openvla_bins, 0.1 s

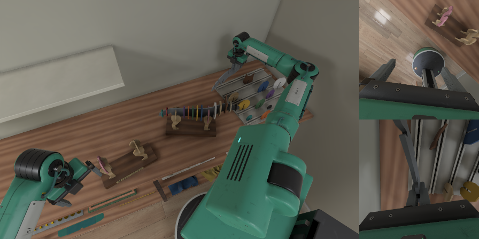R 351 -324 1196, 7 53 85, 68 60 -43, 6. L -312 221 604, 5 55 83, 62 -67 41, 110. Base. Camera 994, -4 -55 -83

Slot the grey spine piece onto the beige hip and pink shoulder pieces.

115 131 114 128 121 115 0 128 128 128 128 128 128 255 128 128 128
